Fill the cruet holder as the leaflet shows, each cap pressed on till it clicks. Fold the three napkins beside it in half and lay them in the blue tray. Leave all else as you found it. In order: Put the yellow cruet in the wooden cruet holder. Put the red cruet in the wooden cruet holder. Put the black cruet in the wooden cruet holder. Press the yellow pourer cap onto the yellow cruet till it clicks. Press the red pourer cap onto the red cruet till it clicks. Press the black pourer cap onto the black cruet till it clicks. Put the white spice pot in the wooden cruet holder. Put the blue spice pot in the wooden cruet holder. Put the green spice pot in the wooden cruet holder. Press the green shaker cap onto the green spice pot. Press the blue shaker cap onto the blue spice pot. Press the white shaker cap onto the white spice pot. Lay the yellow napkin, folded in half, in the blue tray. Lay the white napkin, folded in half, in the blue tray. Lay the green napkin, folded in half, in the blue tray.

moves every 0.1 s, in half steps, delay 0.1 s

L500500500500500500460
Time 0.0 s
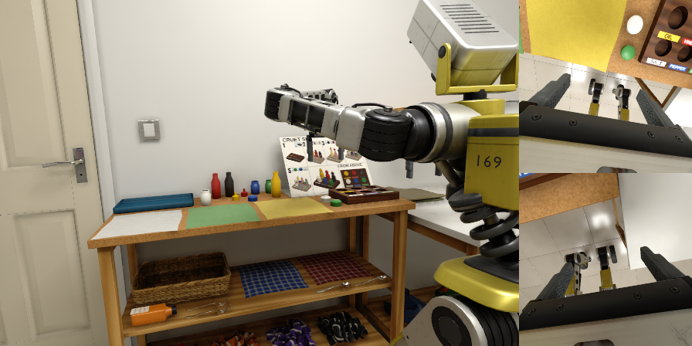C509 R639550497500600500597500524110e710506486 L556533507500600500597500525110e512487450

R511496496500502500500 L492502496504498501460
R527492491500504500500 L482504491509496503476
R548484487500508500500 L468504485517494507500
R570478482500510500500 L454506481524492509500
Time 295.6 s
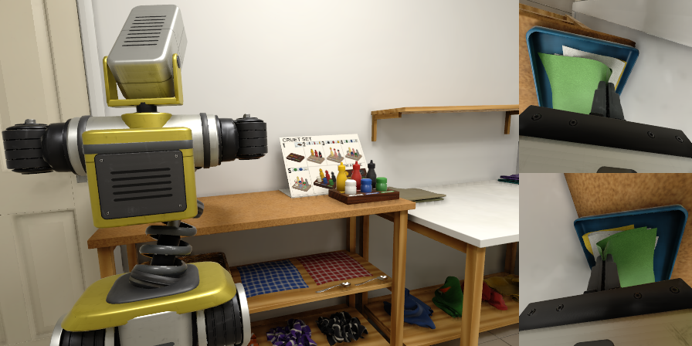C509 R405566557479590539526543414002e477513496 L359566545499590544475457586002e337513452

R495520518502500499500 L495520518
R495520518 L495520518503500501500
R497516516503500501500 L497516516
R496514514503500501500 L495514512
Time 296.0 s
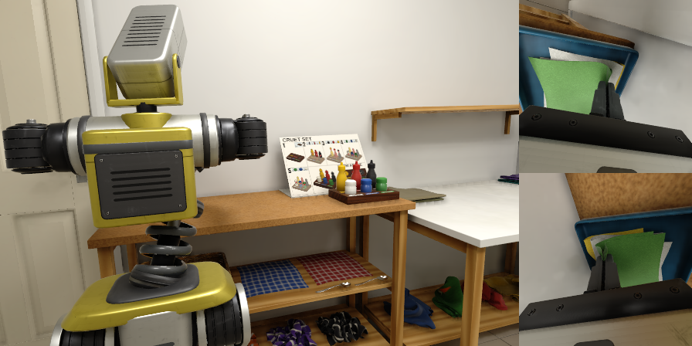C509 R404570560479590539526544414002e473515495 L358570548498589545475456586002e340514454

R497510511 L497510509502500499500
R498508507 L498508507
hold
hold
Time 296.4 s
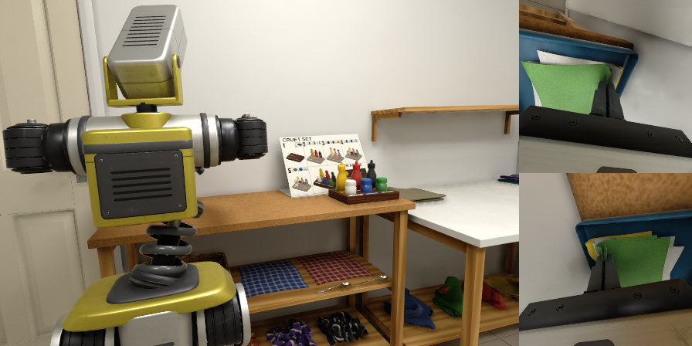C509 R404573562479589540526545414002e470516494 L357573550498589546475455586002e341516455

hold
hold
R500500500502500499518 L498500501500500500518
hold
hold
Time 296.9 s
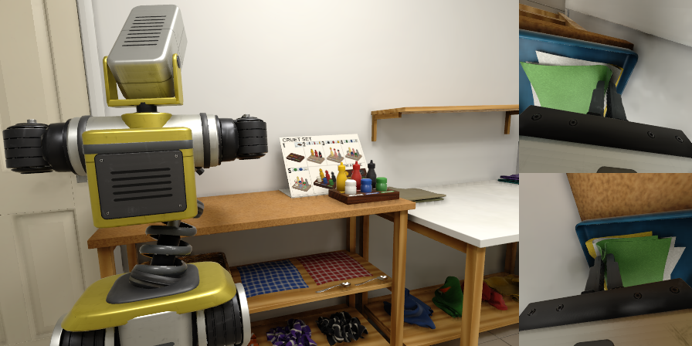C509 R404573562479589541526546415020e471516494 L357573550498589546475455586020e341516455

hold
hold
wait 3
R499488498498500501500 L501488497
R501476496 L503474495498500501500
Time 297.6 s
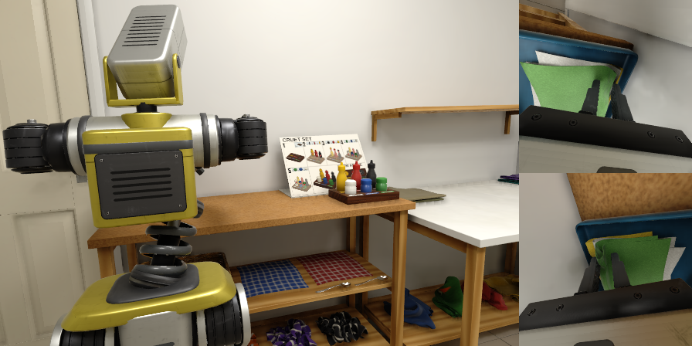C509 R404572562479589541526545415020e471516494 L357572550498589546475455586020e341516455

R503462491496500499500 L501462491496500499500
R505458484491500499500 L503458484493500498500
R507456475488500495500 L507456475488500495500
R508460466484500495500 L509458468484500495500
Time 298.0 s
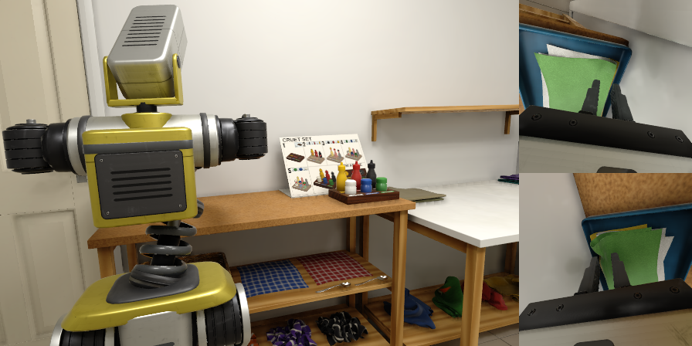C509 R405563559480591536526540412020e473511495 L358563547500591542474460588020e340511454

R509460463482500495500 L509462463482500495500
R509462463482500495500 L509464463482500495500
R509466468484500497500 L509466468484500497500
R506472473487500498500 L508470472487500498500
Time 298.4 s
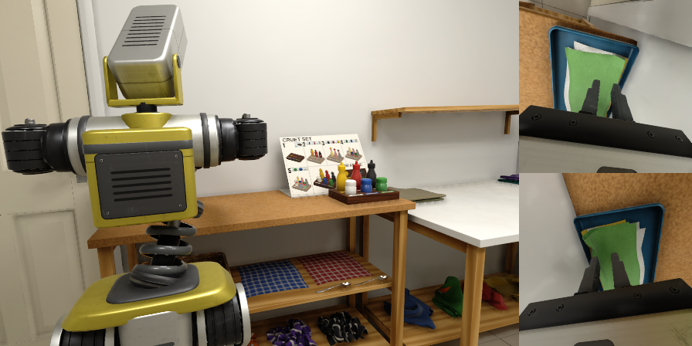C509 R406555551483596524527528408020e474506495 L360555539503595530473472592020e339506453

R507480481491500497500 L504478480489500497500
R504488486493500498500 L502488487493500498500
R500494494496500499500 L503494495
hold
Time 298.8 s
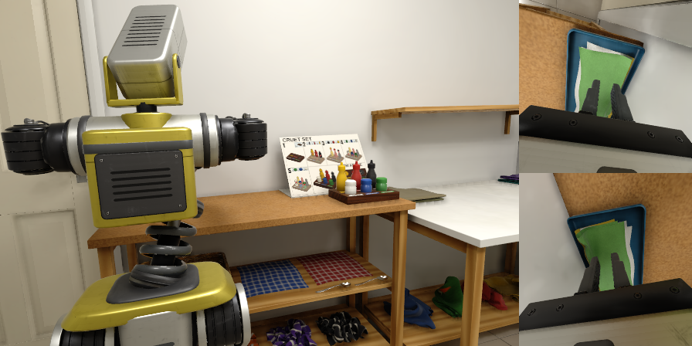C509 R407552548484597519528523407020e474505495 L361552536504597525473477593020e339505453

L500500500
hold
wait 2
R506496486500500500540 L501496485498500501540
R511490469497502499540 L503490470497500499540
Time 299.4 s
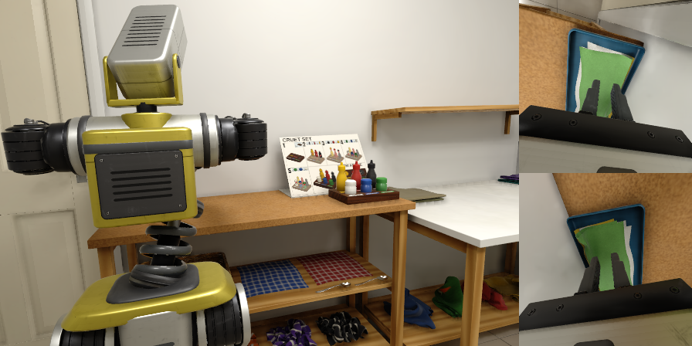C509 R407552548484597519528522406021e475505495 L361552536504597525473477593020e338504453

R520484452497502499540 L505482450497502499540
R523480440497502499540 L505480437496502499540e458484461
R525478433496502499540 L505478431496502499540e460480460
R524478431496502499515 L507478429496502499515
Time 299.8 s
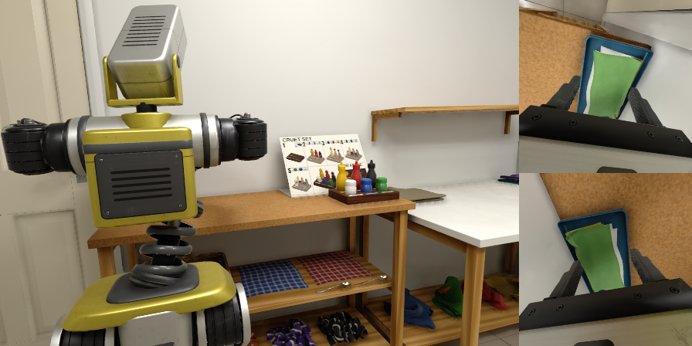C509 R411549539485597518527521406095e483503496 L362549526505597523474479594095e332502447

R525478433496502499500 L507478429496502499500
R527476433496502499500 L507478431496502499500
R527478433496502499500 L507478431495502497500
R525480433496502499500 L505478431495502497500
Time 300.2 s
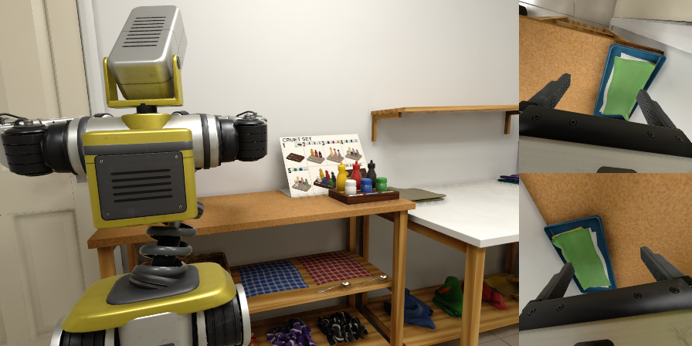C509 R416544525485598515525519405110e493501496 L363544511505598521475481595110e324500438

R523478434496502499500 L505478431496502499500
R525478433496502499500 L506478433496502499500
R523482440496502499500e525482494 L506480439496502499500
R518484452 L504484448496502499500
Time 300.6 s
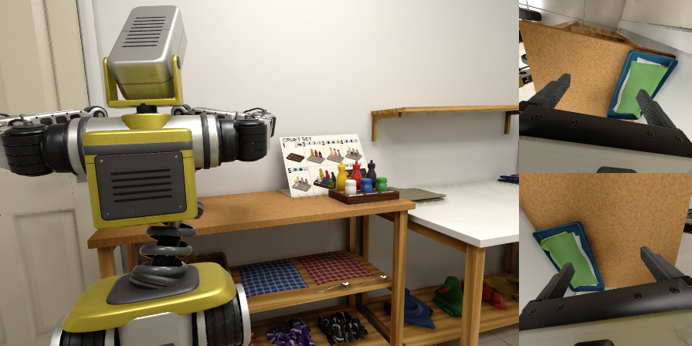C509 R423539509486598513523516404110e502498495 L365539495506598518476484596110e318498428

R512488465497500499500 L503490463
R509494476 L503492476497500499500
R505498488497500499500 L500496487
hold
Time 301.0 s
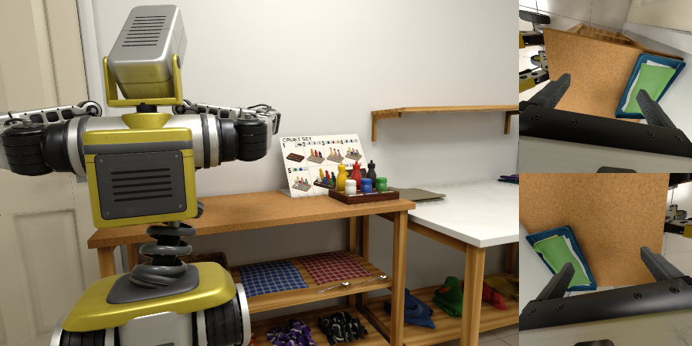C509 R425537502487598512523515404110e504496495 L366537488507598516477486596110e316498425

hold
hold
hold
hold
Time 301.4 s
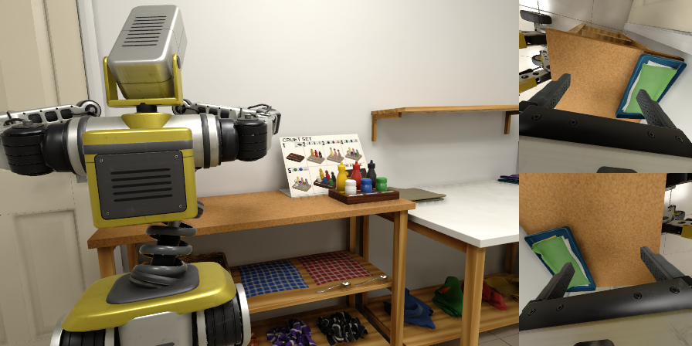C509 R425537502487599511523514404110e503496495 L366537487507599516477486596110e316498425

hold
hold
hold
hold
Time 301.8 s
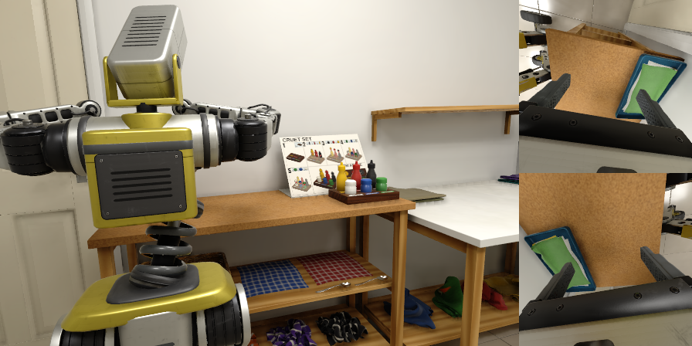C509 R425537502487599511523514404110e503496495 L366537487507599516477487596110e316498425

hold
hold
hold
hold
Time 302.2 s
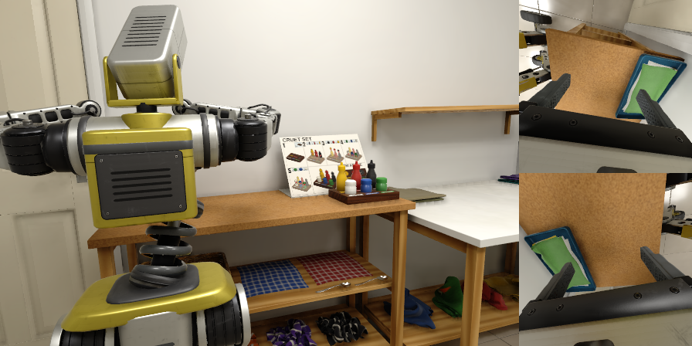C509 R425537502487599511523514404110e503496495 L366537487507599516477487596110e316498425

done
